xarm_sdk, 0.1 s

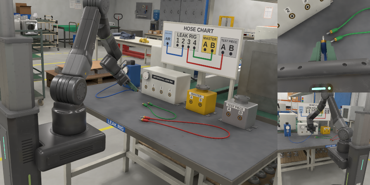R 583 170 93, 64 -35 -68, -50 -87 -3, 13. Base. Camera -491 -1040 549, 65 71 -28, 75 -66 5
arm.set_servo_cartesian([582.6, 169.5, 93.5, -177.5, -47.0, -31.8])
arm.set_gripper_position(99)
base.move(0.0, 0.0, 0.0)

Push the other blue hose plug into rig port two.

arm.set_servo_cartesian([623.7, 181.9, 89.8, -182.7, -48.6, -13.7])
arm.set_gripper_position(2)
base.move(0.1, 0.0, 0.0)
